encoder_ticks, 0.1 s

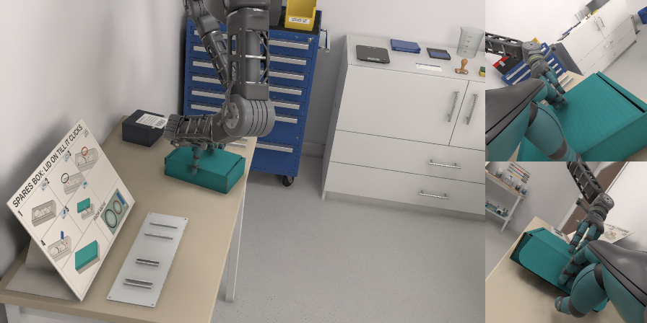R joints 1 40 -112 83 75 52 -51, -6 -84 41, 22 37 -90, 51 74 43, 21, tips 15 28 124, 23 63 125, 6 64 124, -10 40 66. L joints -2 36 -67 98 69 -51 -92, 75 38 72, -12 -16 -98, 58 79 -20, 96, tips 15 10 124, 24 -104 125, 6 -104 125, -10 -40 66. Torso joints 680. Base. Camera 351 1560 1017, -22 -83 -52, -97 21 9
2060,2509,777,2990,2900,2644,1464,21,15,28,124,23,63,125,6,64,124,-10,40,66,2025,2459,1281,3163,2830,1463,997,96,15,10,124,24,-104,125,6,-104,125,-10,-40,66,680,0,0,2048

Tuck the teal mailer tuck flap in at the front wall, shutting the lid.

2049,2512,777,2968,2899,2646,1472,23,15,27,124,24,66,126,7,65,125,-10,40,66,2025,2459,1280,3164,2825,1462,1002,95,15,10,124,24,-104,125,7,-104,125,-10,-40,66,679,0,0,2048
